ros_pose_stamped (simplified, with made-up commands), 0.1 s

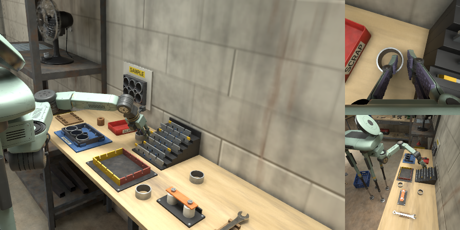R 809 77 31, 57 11 -82, 27 -96 6, 22. Camera -44 -997 697, 65 67 -37, 74 -67 7
pose: {position: {x: 0.8093, y: 0.0769, z: 0.0313}, orientation: {x: -0.942, y: -0.141, z: -0.303, w: 0.013}}
gripper: {position: 0.0220}

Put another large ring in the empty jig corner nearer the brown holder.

pose: {position: {x: 0.8092, y: 0.0770, z: 0.0314}, orientation: {x: -0.942, y: -0.142, z: -0.303, w: 0.013}}
gripper: {position: 0.0000}
